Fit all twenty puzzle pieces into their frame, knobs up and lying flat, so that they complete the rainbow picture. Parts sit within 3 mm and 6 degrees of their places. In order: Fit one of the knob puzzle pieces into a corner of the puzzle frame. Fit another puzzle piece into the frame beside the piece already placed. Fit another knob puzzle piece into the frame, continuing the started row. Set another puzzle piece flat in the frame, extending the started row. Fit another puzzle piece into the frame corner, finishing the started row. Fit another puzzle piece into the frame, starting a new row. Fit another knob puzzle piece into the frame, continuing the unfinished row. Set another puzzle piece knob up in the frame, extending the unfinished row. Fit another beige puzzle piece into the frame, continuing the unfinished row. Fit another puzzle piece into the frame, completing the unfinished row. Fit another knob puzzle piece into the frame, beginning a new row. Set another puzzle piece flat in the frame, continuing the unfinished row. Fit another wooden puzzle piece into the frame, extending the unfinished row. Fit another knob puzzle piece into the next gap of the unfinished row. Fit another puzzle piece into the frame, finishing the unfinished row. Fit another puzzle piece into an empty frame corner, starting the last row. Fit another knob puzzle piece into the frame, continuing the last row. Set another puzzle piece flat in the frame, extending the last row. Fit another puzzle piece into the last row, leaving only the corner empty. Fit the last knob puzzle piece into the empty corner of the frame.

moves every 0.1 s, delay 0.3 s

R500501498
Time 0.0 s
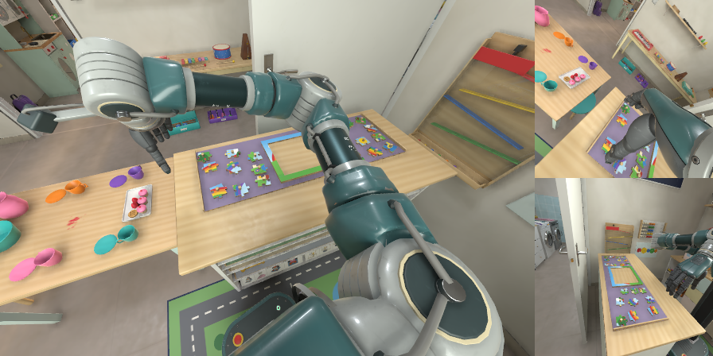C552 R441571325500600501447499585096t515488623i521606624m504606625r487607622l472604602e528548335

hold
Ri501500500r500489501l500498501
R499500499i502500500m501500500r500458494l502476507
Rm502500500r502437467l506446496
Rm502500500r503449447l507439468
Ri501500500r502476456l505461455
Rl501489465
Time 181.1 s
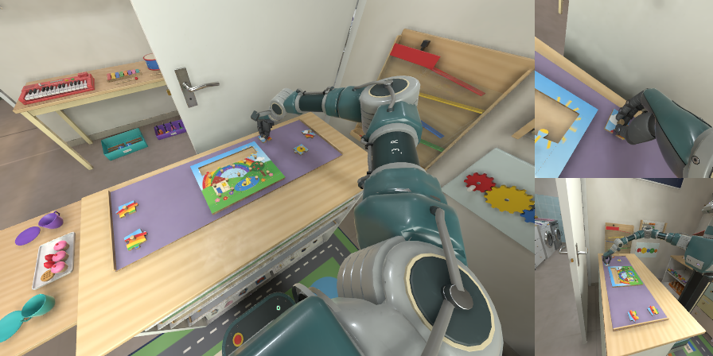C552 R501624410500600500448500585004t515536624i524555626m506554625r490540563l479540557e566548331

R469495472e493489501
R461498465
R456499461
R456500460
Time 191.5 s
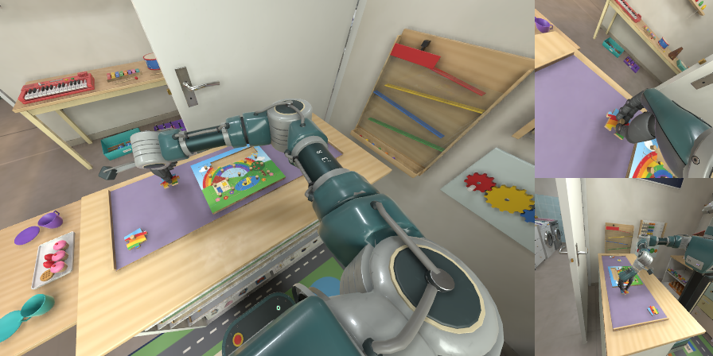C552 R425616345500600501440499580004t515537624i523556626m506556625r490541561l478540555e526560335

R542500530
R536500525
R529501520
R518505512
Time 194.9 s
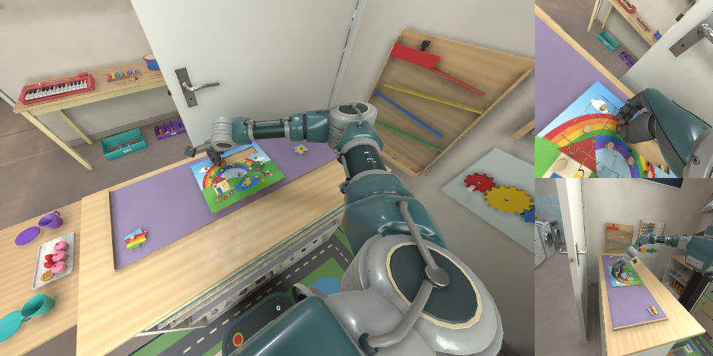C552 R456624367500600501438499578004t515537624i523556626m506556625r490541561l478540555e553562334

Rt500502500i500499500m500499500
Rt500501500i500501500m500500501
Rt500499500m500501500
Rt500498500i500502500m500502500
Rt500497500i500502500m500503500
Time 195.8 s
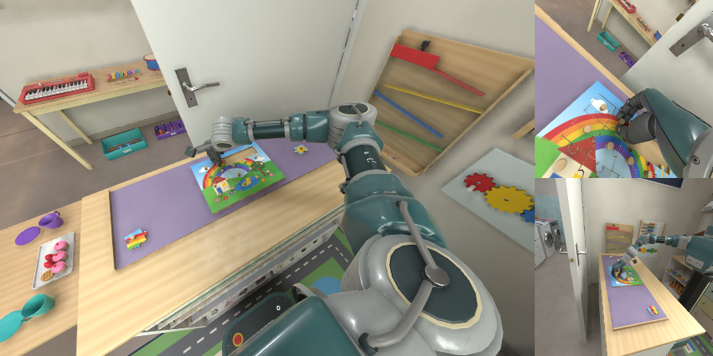C552 R456623367500600501438499578008t515535624i524558626m506558626r490541561l478540555e553562334

Rt500495500m500501500r500500502l500500502
R499496499m500499500r500500502
R499488499499500500500t500501500r500500502
R497484496t500503500i500498500l500499501
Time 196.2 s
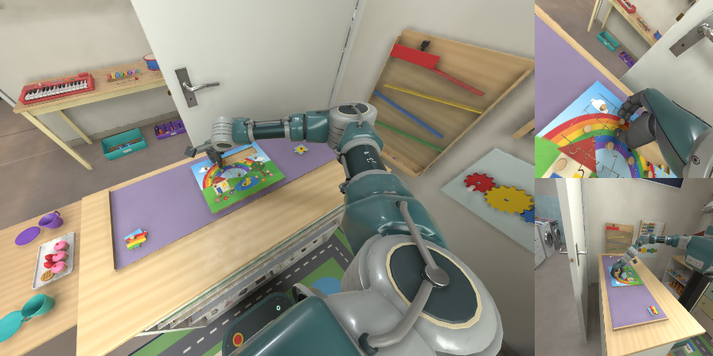C552 R456624367500600501438499578023t515527624i524566625m506565625r490540563l478540557e553562334

R494488489499500500500i500497500l501499502
R487494479t500502500
R479498469
R473500459t500501500e476499503
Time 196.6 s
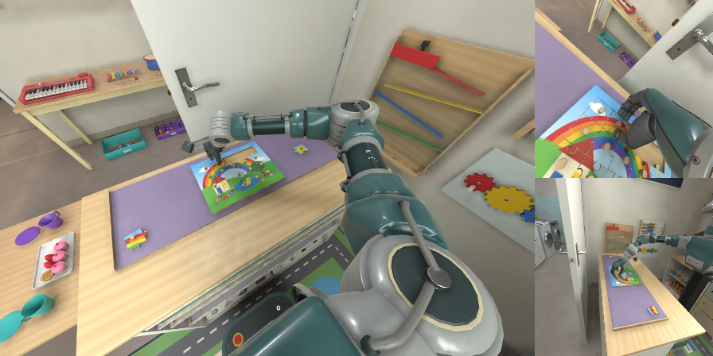C552 R455618366500600500438500578022t515528624i524566625m506564625r490540566l478540559e552560334

R469501453501501499500
R467500451
R467501450
R468501450e459501497
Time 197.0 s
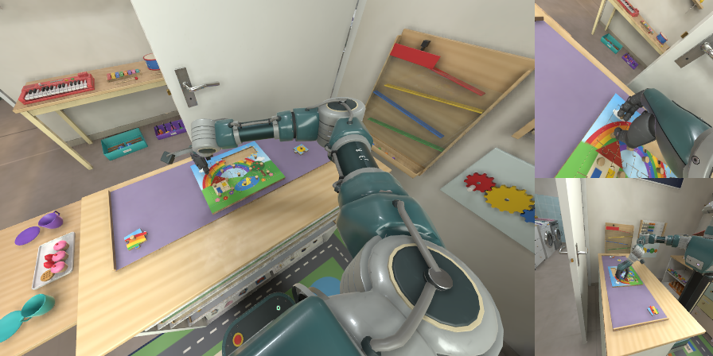C552 R445617352500600500438500579020t515529624i524564625m506564625r490540566l479539560e546560335

R467501450
R467500450500501500500
R467501450
R467501450e451501484
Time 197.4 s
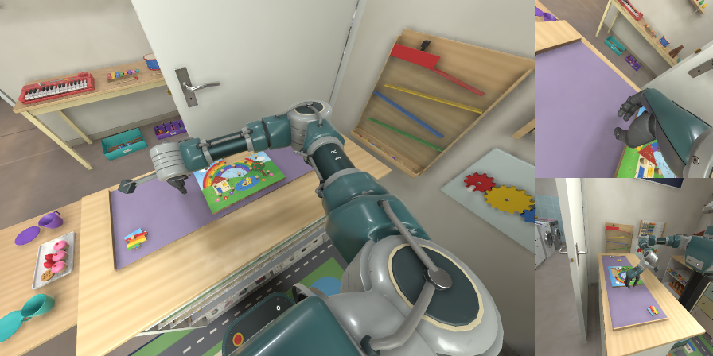C552 R429618328500600500439500579020t515529624i524564625m506564625r490540566l479539560e524562334

R467500450
R470500454
R476501462500501500500
R483502473
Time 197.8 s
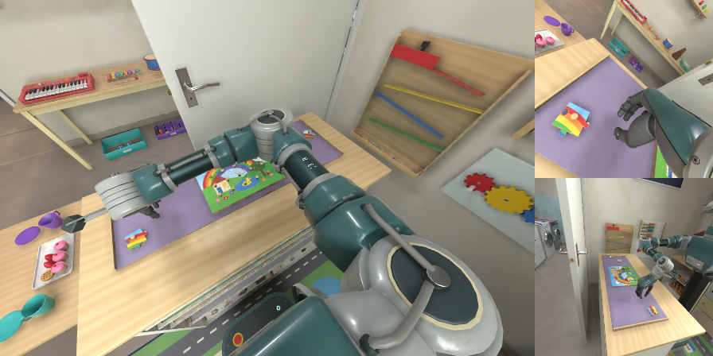C552 R417618309500600500440500580020t515529624i524564625m506564625r490540566l479539560e508564330

R489504484
R495505492
hold
hold
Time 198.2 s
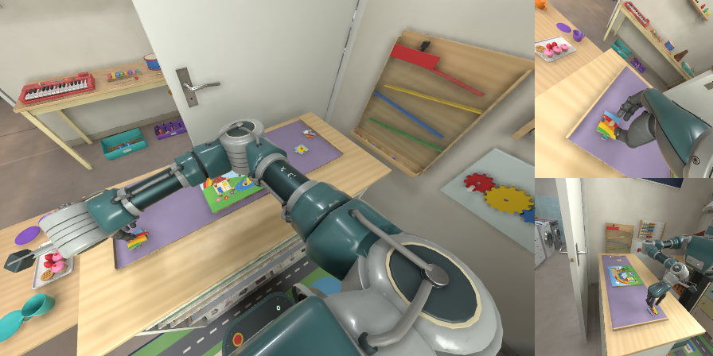C552 R407618294500600500440500580020t515529624i524564625m506564625r490540566l479539560e492566321

hold
R500501499
hold
hold
hold
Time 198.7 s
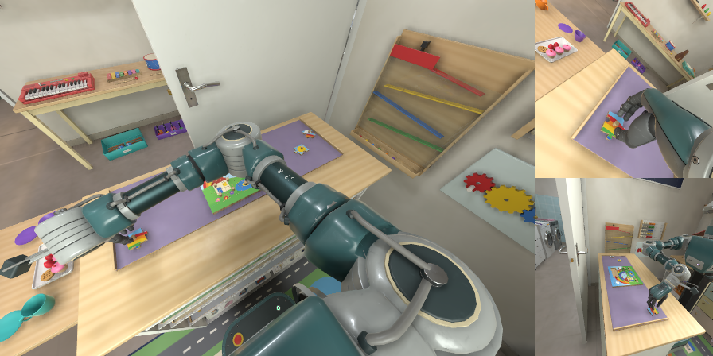C552 R407619294500600500440500580020t515529624i524564625m506564625r490540566l479539560e491566320

R500504499
R500508499
R500511499e500500500
R500512499t500502500i500497500m500497500
R500510499t500504500i500495500m500495500
R500507499t500504500i500495500m500495500
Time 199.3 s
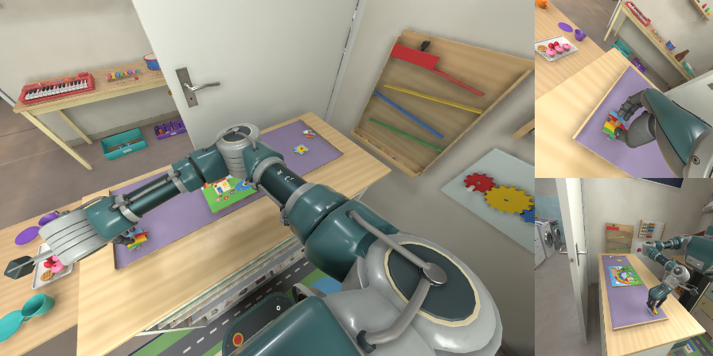C552 R407622294500600500440500580020t515529624i524564625m506564625r490540566l479539560e491567320

R500503499t500504500i500495500m500495500
Rt500504500i500495500m500495500
Rt500504500i500494500m500494500
Rt500504500i500494500m500494500
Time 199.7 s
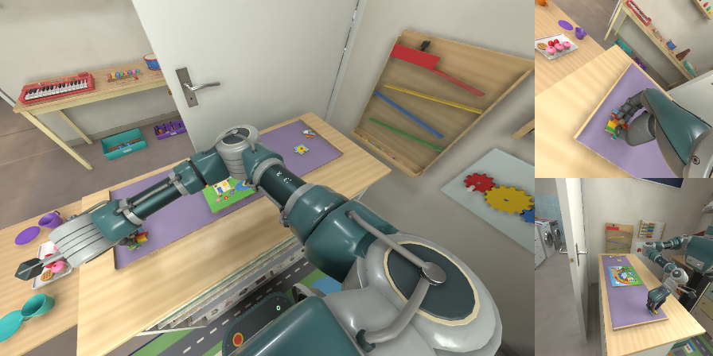C552 R406625294500600500440500580011t515533624i524560625m506559626r490540566l479539560e491568320

Rt500501500i500497500m500498499
Rt500505498i499498499m500498498r500500499l500500499
R500500499r500500497l500500497
R500494499i499499499
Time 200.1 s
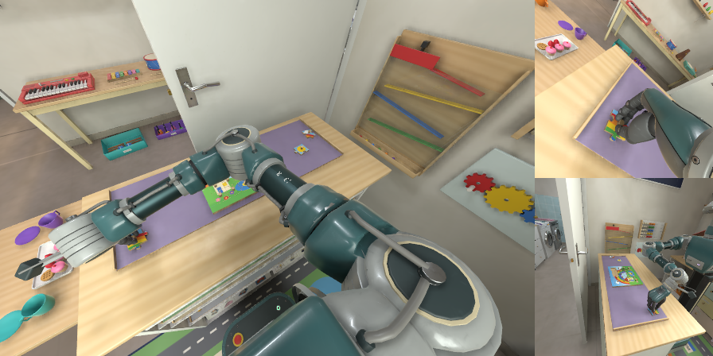C552 R406625294500600500440500580004t515535625i524554626m506554626r490540566l479539560e491568320

R501486500r500500497
R505483505t500504499r500501498l500501498
R510484513
R518489524500501500500
